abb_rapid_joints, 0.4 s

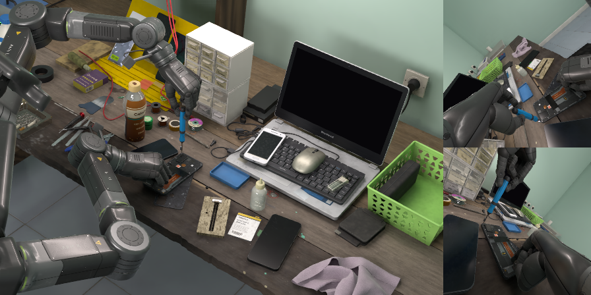R joints 84 -20 -91 88 8 -105 96, 471 230 18, 42 7 -91, 91 -2 42, 0, tips 21 44 80, 18 46 124, 6 43 74, -10 40 66, -22 38 60. L joints -34 106 56 99 117 -55 -27, 538 353 139, 10 -3 -100, -71 70 -9, 3, tips 16 -33 124, 16 -58 125, 7 -45 62, -10 -43 56, -22 -42 51. Torso joints 129. Camera 329 -1141 1264, 16 76 -63, 99 -15 7
T_ROB_R: MoveAbsJ [83.5,-19.8,-90.5,87.8,7.6,-104.7,96.2], vmax, fine, tool0;
T_ROB_R: g_MoveTo 0.0;
T_ROB_R: Set_thumb [21.3,43.8,80.3];
T_ROB_R: Set_index [17.5,46.4,124.0];
T_ROB_R: Set_middle [5.9,43.5,74.2];
T_ROB_R: Set_ring [-9.8,39.8,66.3];
T_ROB_R: Set_little [-22.5,38.4,60.2];
T_ROB_L: MoveAbsJ [-33.9,105.9,56.0,99.0,116.8,-55.2,-27.4], vmax, fine, tool0;
T_ROB_L: g_MoveTo 3.1;
T_ROB_L: Set_thumb [16.1,-33.4,123.8];
T_ROB_L: Set_index [16.4,-57.7,125.4];
T_ROB_L: Set_middle [6.5,-45.4,62.4];
T_ROB_L: Set_ring [-10.4,-43.4,55.7];
T_ROB_L: Set_little [-22.1,-42.1,50.7];
Set_torso [129.5];

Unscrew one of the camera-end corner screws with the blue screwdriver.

T_ROB_R: MoveAbsJ [83.5,-19.8,-90.5,87.7,7.6,-104.6,96.2], vmax, fine, tool0;
T_ROB_R: Set_thumb [21.0,44.1,80.0];
T_ROB_R: Set_index [17.1,48.4,124.7];
T_ROB_R: Set_middle [6.3,43.5,74.0];
T_ROB_R: Set_ring [-9.8,39.8,66.2];
T_ROB_R: Set_little [-22.4,38.4,60.7];
T_ROB_L: MoveAbsJ [-25.0,106.9,48.4,114.4,79.3,-57.1,35.5], vmax, fine, tool0;
T_ROB_L: g_MoveTo 0.0;
T_ROB_L: Set_thumb [18.0,-46.5,119.7];
T_ROB_L: Set_index [18.3,-44.5,120.6];
T_ROB_L: Set_middle [6.5,-44.6,63.2];
T_ROB_L: Set_ring [-10.6,-43.6,55.4];
T_ROB_L: Set_little [-21.7,-42.1,50.7];
